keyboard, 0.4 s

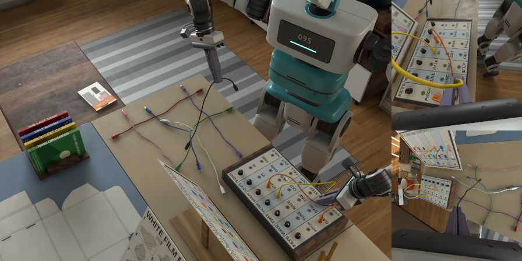R 77 1010 1144, 27 89 -37, -55 46 70, 2. L 426 1247 803, -38 87 33, 66 0 75, 11. Base. Camera 1325, 0 75 67, 100 0 0

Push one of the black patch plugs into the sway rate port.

R> a2 r79 w5 k9 e1 l7 x2 L> x11
